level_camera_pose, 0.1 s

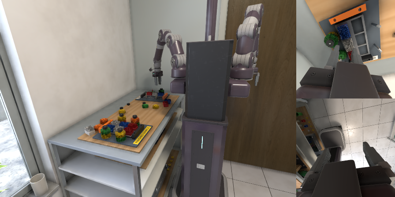R 737 303 1155, 0 100 0, 93 0 -38, 94. L 79 346 1500, 0 100 1, -79 1 -61, 36. Base. Camera 494, -2 31 95, 100 5 0
R684576539500600500593500462094 L520586625500600501421501439036 B500500500

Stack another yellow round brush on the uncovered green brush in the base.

L511585615501600500432500427070
